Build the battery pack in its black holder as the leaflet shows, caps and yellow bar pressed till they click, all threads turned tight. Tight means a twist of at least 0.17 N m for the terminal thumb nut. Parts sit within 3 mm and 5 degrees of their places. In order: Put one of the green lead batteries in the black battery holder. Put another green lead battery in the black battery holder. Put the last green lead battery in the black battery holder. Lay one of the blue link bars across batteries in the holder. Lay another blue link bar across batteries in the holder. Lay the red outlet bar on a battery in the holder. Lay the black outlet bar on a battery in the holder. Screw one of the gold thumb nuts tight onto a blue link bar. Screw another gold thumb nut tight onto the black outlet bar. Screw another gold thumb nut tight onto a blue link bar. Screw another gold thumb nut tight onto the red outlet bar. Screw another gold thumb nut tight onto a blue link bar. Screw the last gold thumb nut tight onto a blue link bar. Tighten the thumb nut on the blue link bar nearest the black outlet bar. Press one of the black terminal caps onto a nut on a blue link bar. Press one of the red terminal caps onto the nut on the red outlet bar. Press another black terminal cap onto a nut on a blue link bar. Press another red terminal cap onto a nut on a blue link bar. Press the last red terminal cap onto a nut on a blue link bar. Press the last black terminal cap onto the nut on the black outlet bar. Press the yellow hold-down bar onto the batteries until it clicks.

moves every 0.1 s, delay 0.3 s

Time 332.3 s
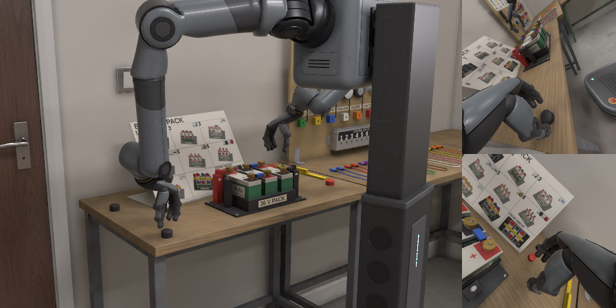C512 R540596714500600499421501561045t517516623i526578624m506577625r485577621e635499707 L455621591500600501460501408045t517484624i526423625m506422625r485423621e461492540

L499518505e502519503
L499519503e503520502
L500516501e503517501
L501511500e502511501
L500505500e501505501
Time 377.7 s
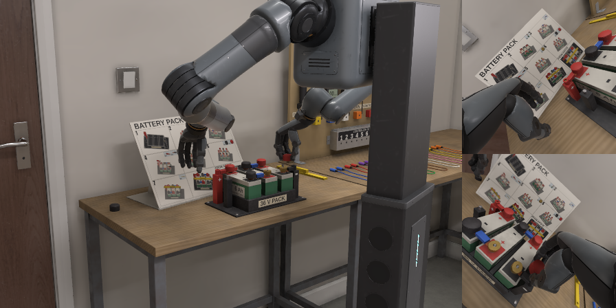C512 R543595675500600500428500569025t516525623i525566624m506567624r486561621e636518701 L473596641499600500538501407045t517484624i526423625m506422624r485423621e477527531

R485510486500497501500e483515495
R494511493
R498506498
hold
hold
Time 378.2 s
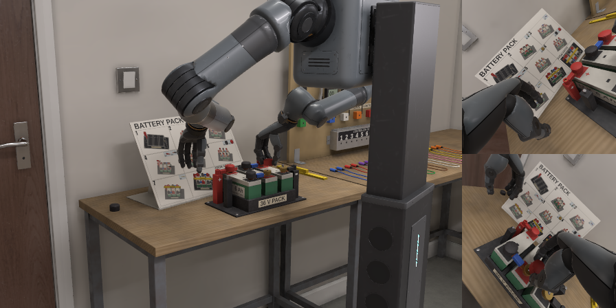C512 R528596660500600500421500561025t516525623i525566624m506567624r486561621e622534696 L473596641500600500538501407045t517484624i526423625m506422624r485423621e477527531

hold
Rt501516497i499490498m500495499
R500501499t502522494i499487496m500493498
R501503499i499486496
R501505500t503523493i499485495m500491497r500499500
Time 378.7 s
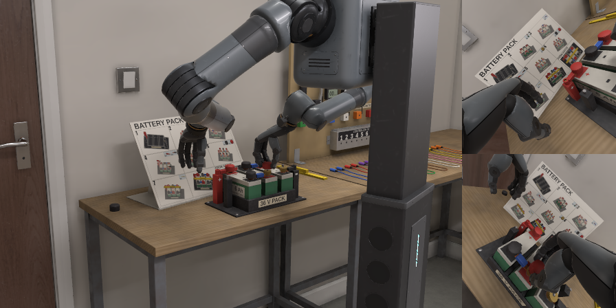C512 R527597660500600500421500561025t516525623i525566624m506567624r486561621e621535696 L473596641499600500538501407045t517484624i526423625m506422624r485423621e477527531

R500505500i499485496
R500505499
R500505500
R500505500
R500504500
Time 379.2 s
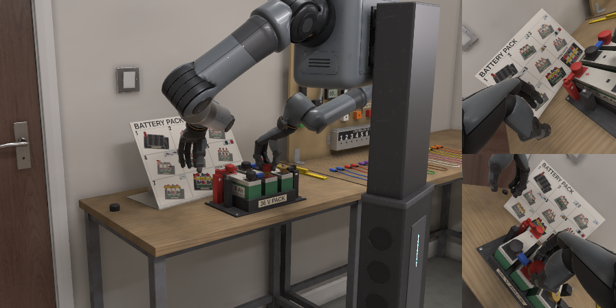C512 R527599659500600500421500561024t515526623i525566625m506567624r486560621e621536696 L473596641499600500538501407045t517484624i526423625m506422624r485423621e477527531

hold
hold
hold
hold
hold
R501500500
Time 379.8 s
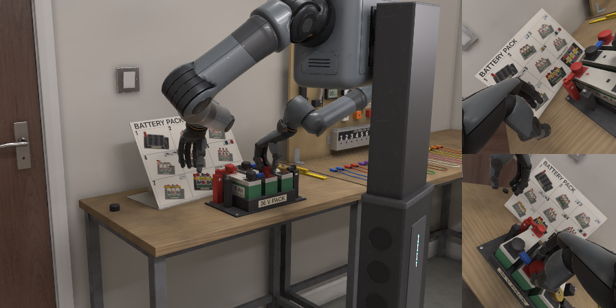C512 R527601659500600500421500561023t515526623i525566625m506567624r486560621e621536695 L473596641500600500538501407045t517484624i526423625m506422624r485423621e477527531

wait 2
R501501500500500499500t505523493i499485495
R501502500
R501504500
R501505500
R501506500500500500500
R501508500
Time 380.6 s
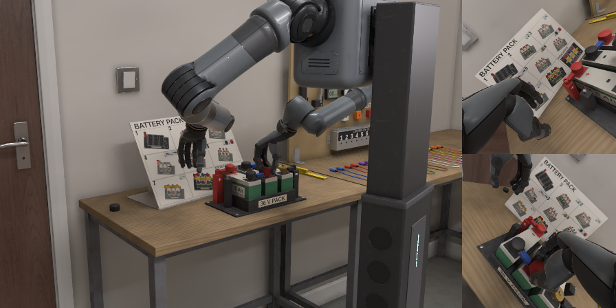C512 R527602659500600500421500561023t517526623i525566625m506566624r486560621e621536695 L473596641500600500538501407045t517484624i526423625m506422624r485423621e477527531

R501508500
R500500501500500500500
R501500500
hold
hold
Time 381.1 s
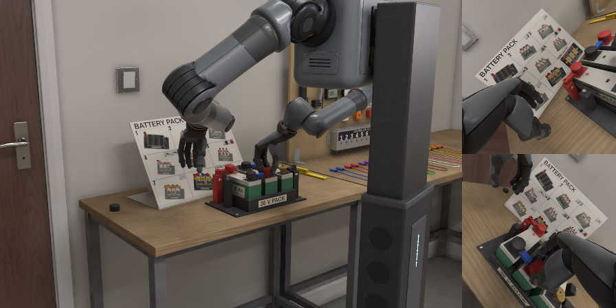C512 R527602659499600500421499561023t517526623i525565625m506566624r486560621e621537695 L473596641499600501538501407045t517484624i526423625m506422624r485423621e477527531

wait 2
R501501500500500499500t502522494i499486496m500493498 L498501500
Rt501511497i499493498m500496499 L488503497500499500500
R501500500t500499500i500499500m500499500 L475507494500497500500
Ri500501500m500501500r500501500 L461511490500494500500
R501500500t500498500i500501500m500502500r500502500 L450514489500492500500
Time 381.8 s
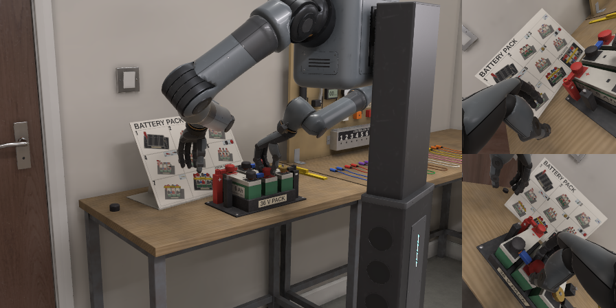C512 R527602659500600500421499561023t517526623i525566625m506566624r486560621e621537695 L472596641500600500538501407045t517484624i526423625m506422624r485423621e477527531

Rt500498500i500502500m500502500r500503500 L444516491500491500500
R501498500t500497500i500503500m500503500r500504500 L441516495500490500500
R501489501t500493500i501510500m500509500r499511500 L440516503500489500500
R502480504i501510499r499511500 L441517510500489500500e494506532
R511480517i501506499m500505500r499512500 L445517517500489501500e494507542
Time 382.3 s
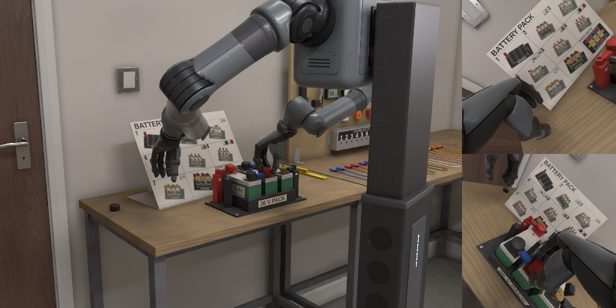C512 R527602659500600501421500561029t517523624i525568625m506569625r486561621e621537695 L450603636500600500549500413045t517484624i526423625m506422624r485423621e475525532

R521486532i500501500 L449516522500490501500
R529493542 L457515523500492501500
R532497546i500499500e531447514 L466515520500494501500
R533498546e527443511 L478517513
R532499546e524444506 L488518507500498501500
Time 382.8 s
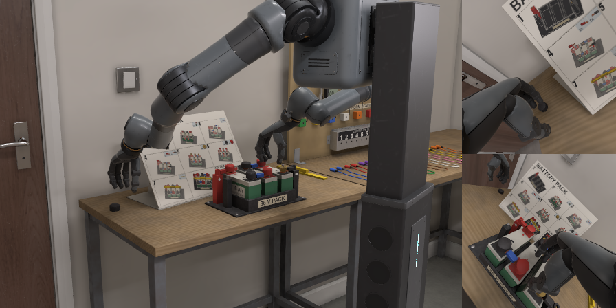C512 R532594667500600500421500561044t517517624i526578624m506577625r485576621e628528699 L418613642501600500565500424045t517484624i526423625m506422624r485423621e472528551

R531500543e516450502 L494512503
R529501540
R524501536
R521503531 L501500500
R517505524
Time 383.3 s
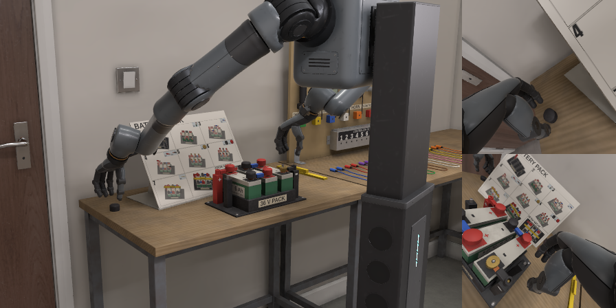C512 R550594692500600500421500561044t517516624i526577625m506577625r485577621e642498704 L406621648500600500570500429045t517484624i526423625m506422624r485423621e475530572

R512506517
R507505509
hold
R500500500
hold
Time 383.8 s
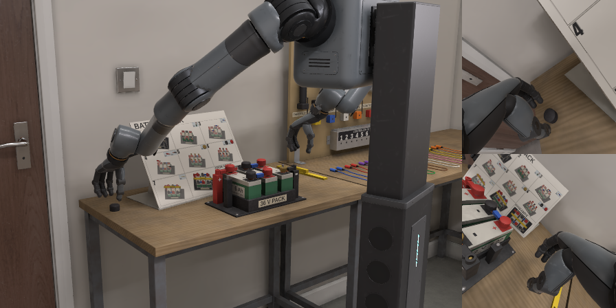C512 R560596707500600500421500561044t517516624i526577625m506577625r485577621e645487703 L406621648500600500570500429045t517484624i526423625m506422624r485423621e475530572

hold
hold
L500507503
L500514505
L501515505
L503516502500501499500
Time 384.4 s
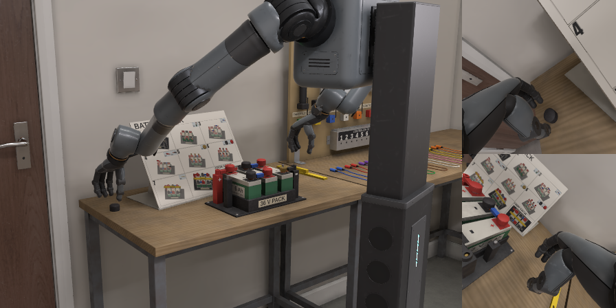C512 R560596708500600500421500561044t517516624i526577625m506577625r485577621e645487702 L406621648499600500570500429045t517484624i526423625m506422624r485423621e475530572

L503516500e514495536
L499506502e511492532
Le504493516
L499500500500499500500
L500500498
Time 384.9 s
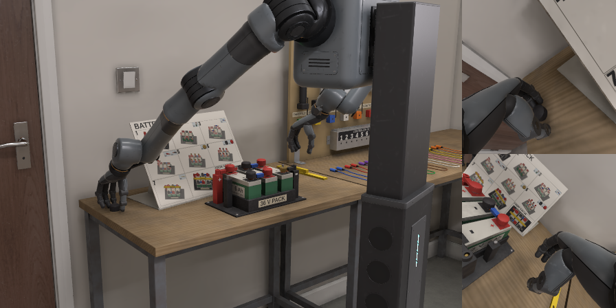C512 R560596708500600500421500561044t517516624i526577625m506577625r485577621e645487702 L407630650500600500569500428045t517484624i526423625m506422624r485423621e481531586

hold
hold
hold
hold
hold
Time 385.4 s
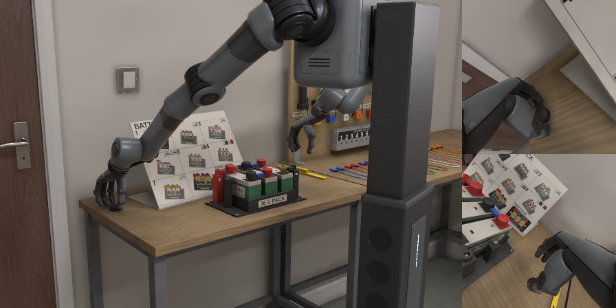C512 R560596708500600500421500561044t517516624i526577625m506577625r485577621e645487702 L406629650500600501570500428045t517484624i526423625m506422624r485423621e483529591

L500501500e497499498
L501502499e497499497
hold
hold
L500500500
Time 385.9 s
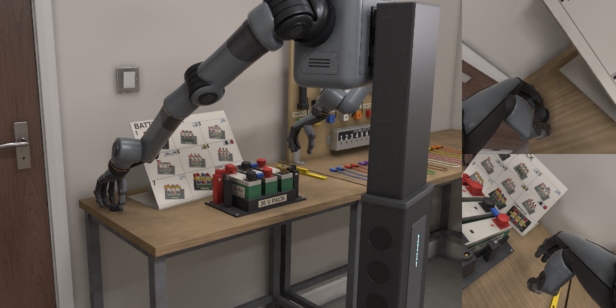C512 R560596708500600500421500561044t517516624i526577625m506577625r485577621e645487702 L407630650500600500570500428045t517484624i526423625m506422624r485423621e482529590

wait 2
Lt500499500i500502500r500501500
Lt500495500i499506500m500505500r500505500
hold
Lt500495500i499506500m500505500r500505500
Lt500495500i499507500m500505500r500505500
Lt500496500i499507500m500505500r500505500
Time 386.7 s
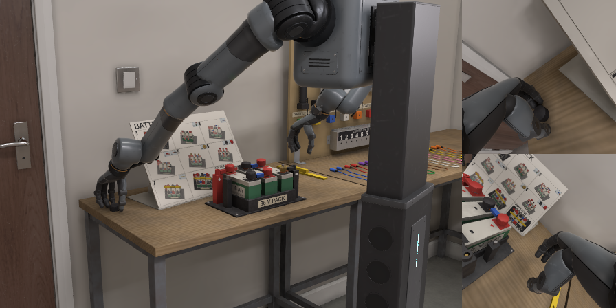C512 R560596708500600500421500561044t517516624i526577625m506577625r485577621e645487702 L407630650500600500570500429042t517483624i526425625m506424624r485424621e482529590

Lt500495500i499507500m500505500r500505500
Lt500500499i500502499m500505500r500506500
Lm500502500r500506500
Lt501494499i500505499m500500499r501506500
Lt501489498i499506499m500500499
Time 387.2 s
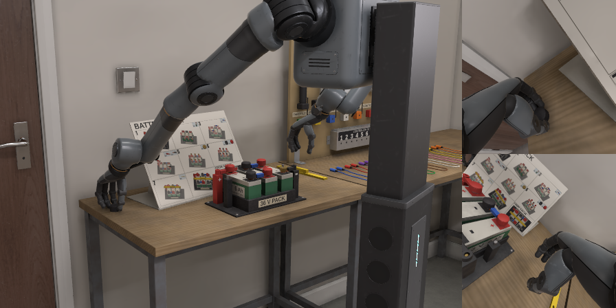C512 R560596708500600500421500561044t517516624i526577625m506577625r485577621e645487702 L407630650500600500570500429027t517477624i525434625m506432625r486432621e482529590

hold
Lm500502500
L501500498499500500500t501493499e495500492
L500496498i499506498e486499476
L499490500501500500500t501492499e483498471
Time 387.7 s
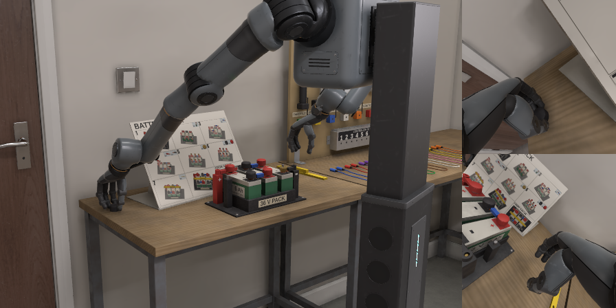C512 R560596708500600500421500561044t517516624i526577625m506577625r485577621e645487702 L407630650500600500570500429025t516475623i525436625m506432624r486440621e482529590

L499487501t501491498e487497477
L500488501t502490498e491496483
L500489500t502489498i499507499m500503499e491495485
L500475500500501501500t502490498e483486476
L500457500500502501500i499508498e477476466
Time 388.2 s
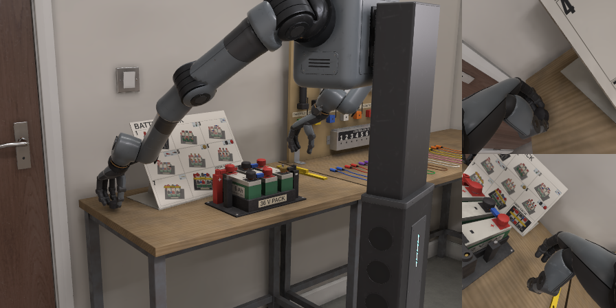C512 R560596708500600500421500561044t517516624i526577625m506577625r485577621e645486702 L407626650500600500570500428025t516475623i525436625m506432625r486440621e476528580

L502446499501503500500t501490498e476469464
L508443498500503499500
L520447498500504499500
L534455499500504499500
L547471498499504499500
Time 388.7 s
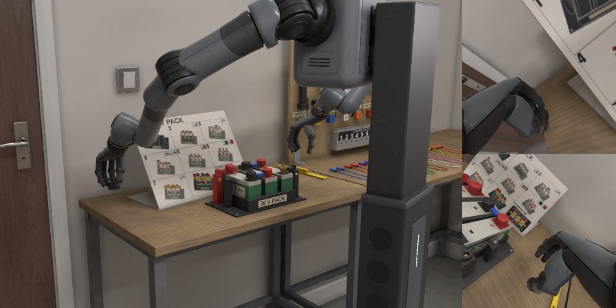C512 R560596708500600500421500561044t517516624i526577625m506577625r485577621e645487702 L407609650499600501568501427024t516475623i525436625m506432625r486440621e467519565

L556485497499505499500
L559496497500505499500e503501480
L560502497500504499500e504505486
L560505497499504499500e505508489
L560504498499505499500e505509493
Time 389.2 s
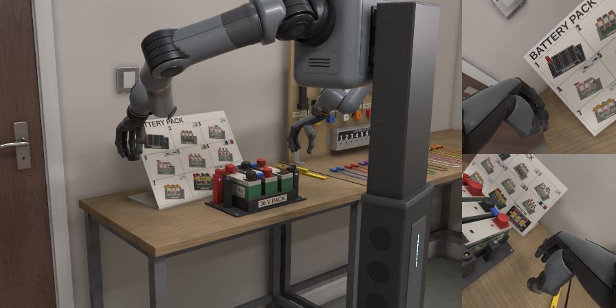C512 R560596708500600500421500561044t517516624i526577625m506577625r485577621e645487702 L427588649499600500562501422024t516475623i525436625m506432625r486440621e463509548

L560503500500505500500e505511496
L561503502500505500500
L560503504500505499500
L559503507500505499500
L559503511499505500500e507521519
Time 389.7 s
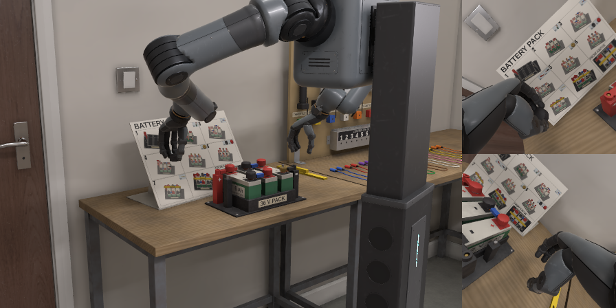C512 R560596708500600500421500561044t517516624i526577625m506577625r485577621e645487702 L460589648499600500556501417024t516475623i525436625m506432625r486440621e466513542

L557502514499505500500t503489498e507520525
L557502516500504499500e510521529
L557503518500504499500e513523532
L556502518500504500500e517523535
L557502518500504500500e520521536
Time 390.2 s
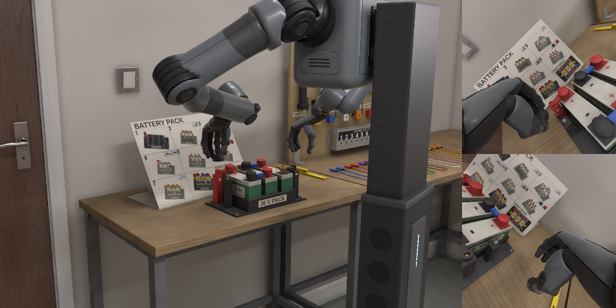C512 R560596708500600500421500561044t517516624i526577625m506577625r485577621e645487702 L493590653499600500548500412024t516475623i525436625m506432625r486440621e470524550

L555502518500504500500e522519536
L552503517500503500500e524517535
L546504515500503500500e523514530
L539505513e522511525
L527509509
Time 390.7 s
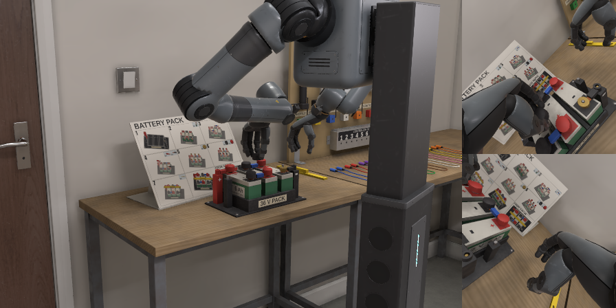C512 R560596708500600500421500561044t517516624i526577625m506577625r485577621e645487702 L524592663500600500541500409024t517475624i525436625m506433625r486440621e479536569

L515513505500501499500
L506511502
L502504500t501490498
hold
hold
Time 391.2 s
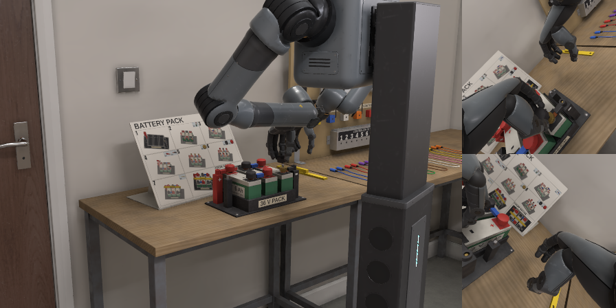C512 R561596708500600500421500561044t517516624i526577625m506577625r485577621e645487702 L542596670500600500538500408024t517475624i525436625m506433625r486440621e490542581

Lt501488497m500504498
L500501500t502481495i499512496m500506497
L499502501t502477493i499514495m500507497
L499504501
L500505501t503476493i499514496m500508498r500501500
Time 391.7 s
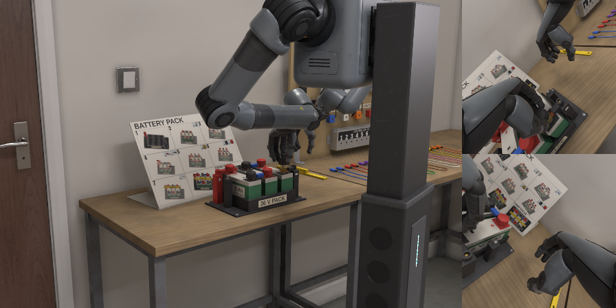C512 R560596708500600500421500561044t517516624i526577625m506577625r485577621e645487702 L543597670500600500538500408024t517475624i525436625m506433624r486440621e491542581

L500505500
L500504500
L500504500
L500505500
L500505499
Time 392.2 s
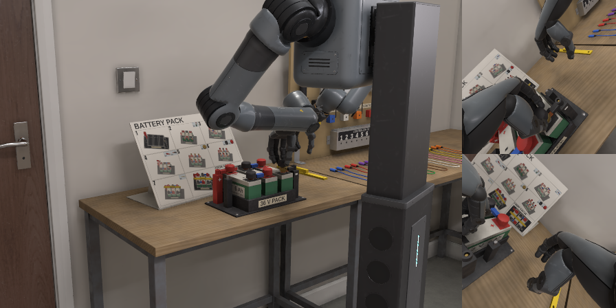C512 R560596708500600500421500561044t517516624i526577625m506577625r485577621e645487702 L543600670500600500538500408023t515474623i525436625m506432624r486441621e491543581

L500499500
L500499500t506478493i499515495m500510496
hold
hold
hold
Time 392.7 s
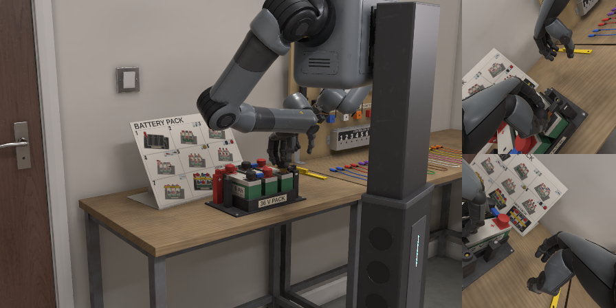C512 R560596708500600500421500561044t517516624i526577625m506577625r485577621e645487702 L543600670500600500538500408023t515473623i525436625m506432625r486441621e491543580

hold
hold
L500500499
L500499499
L501499499
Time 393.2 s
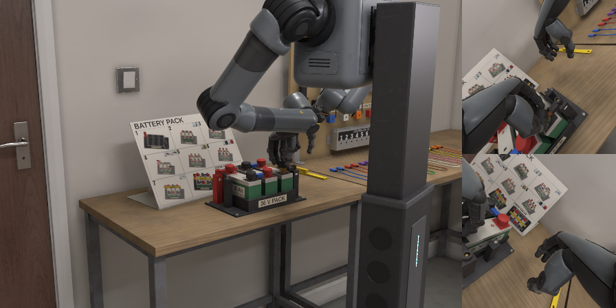C512 R560596708500600500421500561044t517516624i526577625m506577625r485577621e645487702 L543600670500600500538500408022t517474623i525436625m506433624r486441621e491543580

hold
L501501499t502477493m500508497
L501504499
L501505500
L500507500
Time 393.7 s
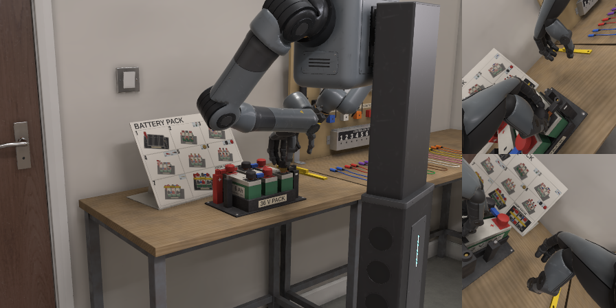C512 R560596708500600500421500561044t517516624i526577625m506577625r485577621e645487702 L543600670500600500538500408022t518474623i525436625m506433624r486441621e491543580

L500500500
hold
hold
hold
hold
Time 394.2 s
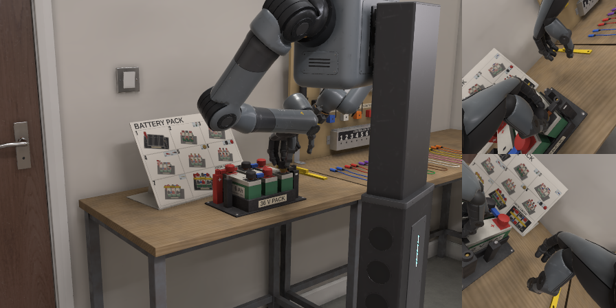C512 R560596708500600500421500561044t517516624i526577625m506577625r485577621e645487702 L543600670500600500538500408022t516474623i525437625m506433624r486441621e492543580

hold
L500500499
L500499499500500501500
L500498500
hold
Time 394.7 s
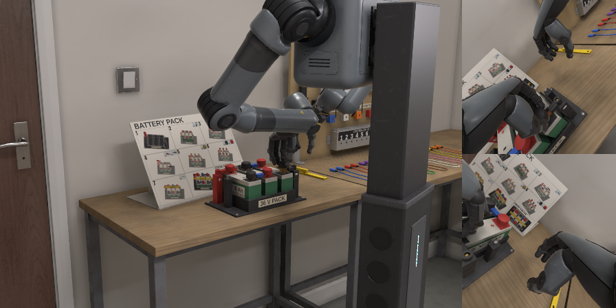C512 R560596708500600500421500561044t517516624i526577625m506577625r485577621e645487702 L543600670500600500538500408022t516474623i525437625m506433624r486441621e492544580

L500500500
L499502501
L499502501
L499501499
L499502498
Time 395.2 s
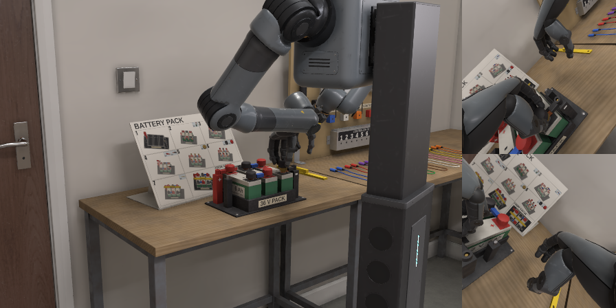C512 R560596708500600500421500561044t517516624i526577625m506577625r485577621e645487702 L543600670499600500538500408022t516474623i525437625m506433624r486441621e492543580

L500502497t505477493
L501502497
L502502498
L503502499
L503502501
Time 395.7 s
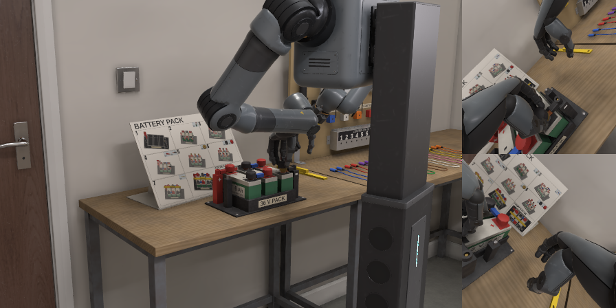C512 R560596708500600500421500561044t517516624i526577625m506577625r485577621e645487702 L543601670499600500538500408022t516474623i525437625m506433624r486441621e492544580

L502502502
L500502503
L499503503
L498503502
L497502500
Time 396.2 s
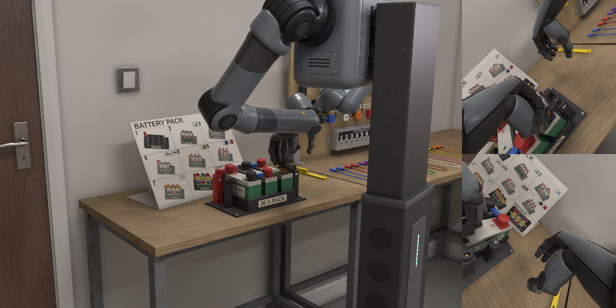C512 R560596708500600500421500561044t517516624i526577625m506577625r485577621e645487702 L543601669499600500538500408022t517474623i525437625m506433624r486441621e492544580

L498503499
L499504499
L499505499
L499507499
L500500500500500500500
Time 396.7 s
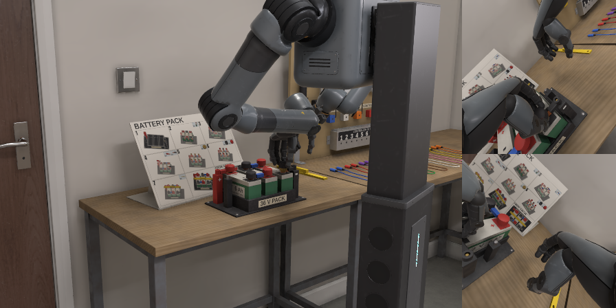C512 R561596708500600500421500561044t517516624i526577625m506577625r485577621e645487702 L543601670499600500538500407022t518474623i525437625m506433623r486441621e492544580

L499499500
L499501500t502477493m500507498
hold
hold
hold
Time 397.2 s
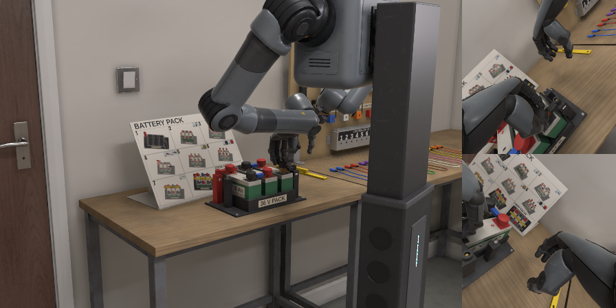C512 R561596708500600500421500561044t517516624i526577625m506577625r485577621e645487702 L543601670499600501538501407022t518474623i525437625m506433624r486441621e492544580

L499501500
L499502499499500500500
L499503499
hold
L499503499
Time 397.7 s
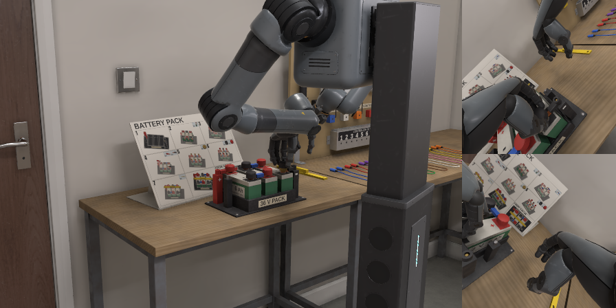C512 R560596708500600500421500561044t517516624i526577625m506577625r485577621e645487702 L543601670500600501538501407022t517474623i525437625m506433624r486441621e492544580

hold
L499502500
L499502499
L500502499
L499501499
L498501498
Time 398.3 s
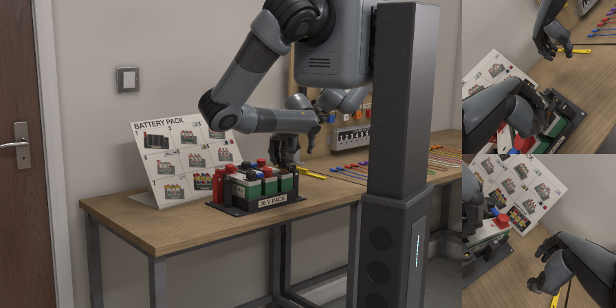C512 R560596708500600500421500561044t517516624i526577625m506577625r485577621e645487702 L543601670500600500538500407022t517474623i525437625m506433624r486441621e492544580

L498501499
L499500500
L498500500
L498502499
L498503499
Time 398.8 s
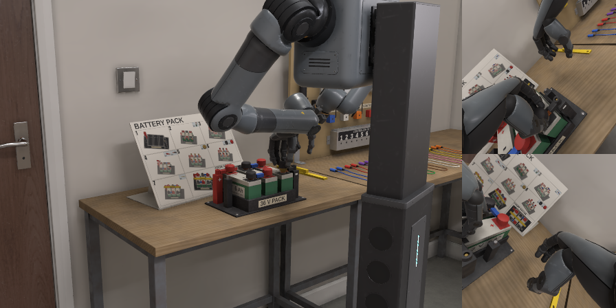C512 R561596708500600500421500561044t517516624i526577625m506577625r485577621e645487702 L543601670500600500538500407022t517474623i525437625m506433624r486441621e492544579

hold
L498504500
hold
L499502500
hold
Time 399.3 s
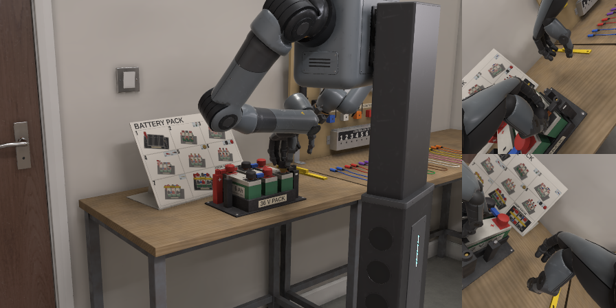C512 R561596708500600500421500561044t517516624i526577625m506577625r485577621e645487702 L543601670500600500538500407022t517474623i525437625m506433624r486441621e492544579

L498502500
L498503500
L499504500
hold
L500501499
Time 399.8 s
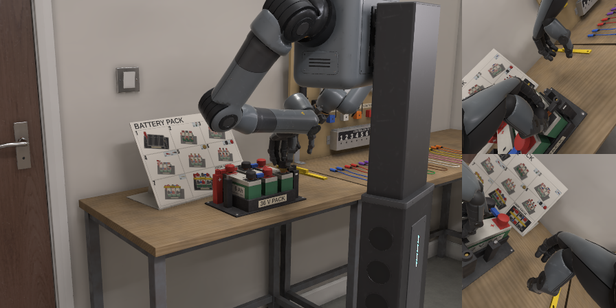C512 R561596708500600500421500561044t517516624i526577625m506577625r485577621e645487702 L543601670500600500538500407022t517474623i525437625m506433624r486441621e492544580

L500502499
L500503500
L500503500500500499500
L500503500
L500503500
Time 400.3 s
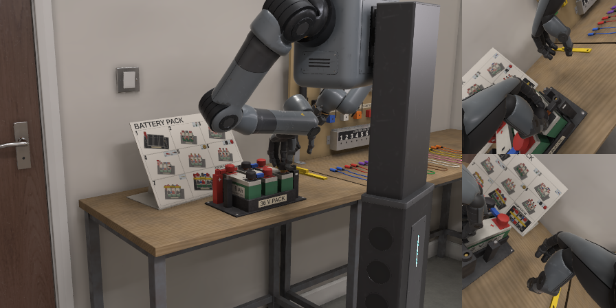C512 R560596708500600500421500561044t517516624i526577625m506577625r485577621e645487702 L543602670500600500538500407022t517474623i525437625m506433624r486441621e493544579

L500503499
L500504499
L500504500499500500500
L500505500
hold
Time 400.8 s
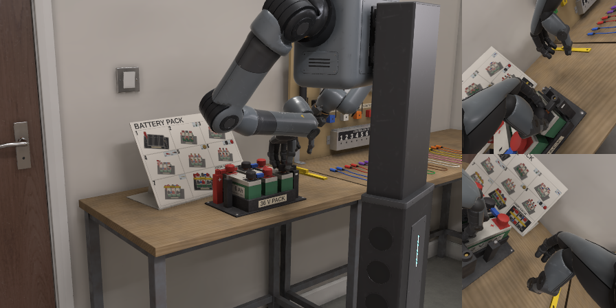C512 R560596708500600500421500561044t517516624i526577625m506577625r485577621e645487702 L543603670500600500538500407022t516474623i525437625m506433624r486441621e493545579

L499504499
hold
L499504499499499500500
hold
L500500500500500500500
